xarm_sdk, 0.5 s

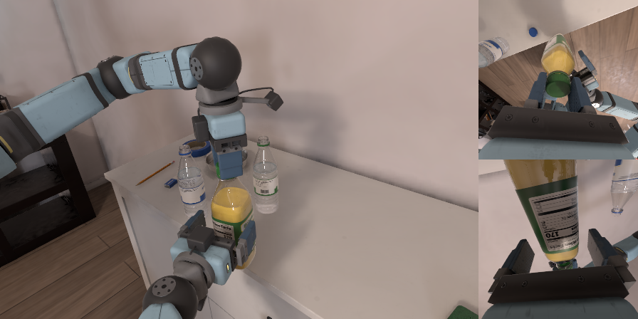R 525 301 158, 43 90 0, -90 43 0, 94. L 542 335 270, -1 0 -100, 26 -97 0, 39. Camera 574 -153 538, -2 88 -47, 100 -3 -9
right.set_servo_cartesian([524.7, 300.8, 157.8, -127.0, 89.7, -62.1])
right.set_gripper_position(849)
left.set_servo_cartesian([541.9, 335.1, 270.0, -179.9, 0.3, 15.0])
left.set_gripper_position(356)

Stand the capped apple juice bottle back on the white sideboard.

right.set_servo_cartesian([524.4, 300.6, 158.0, -121.7, 89.7, -56.9])
left.set_servo_cartesian([609.2, 379.4, 272.5, -179.9, -0.1, 3.3])
left.set_gripper_position(286)
